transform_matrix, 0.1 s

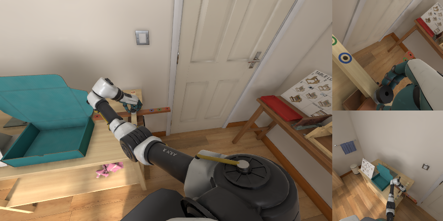R 601 -253 107, 0 0 -100, -21 -98 0, 34, tips 14 22 124, 24 71 126, 6 70 125, -10 42 57, -22 41 51. Base. Head -40 42. Camera 84 -56 622, 53 -48 -70, -64 -77 4
matrix: 0.978 -0.208 -0.004 0.601 -0.208 -0.978 -0.001 -0.253 -0.004 0.002 -1.000 0.107; gripper: 0.034; thumb: 0.014 0.022 0.124; index: 0.024 0.071 0.126; middle: 0.006 0.070 0.125; ring: -0.010 0.042 0.057; little: -0.022 0.041 0.051
base: 0.000 0.000 0.000
head: -0.696 0.734

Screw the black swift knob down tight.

matrix: 0.997 -0.083 -0.005 0.601 -0.083 -0.997 0.000 -0.254 -0.005 0.001 -1.000 0.107; gripper: 0.038; thumb: 0.015 0.021 0.124; index: 0.024 0.074 0.126; middle: 0.007 0.073 0.125; ring: -0.010 0.040 0.061; little: -0.022 0.040 0.055
head: -0.695 0.733
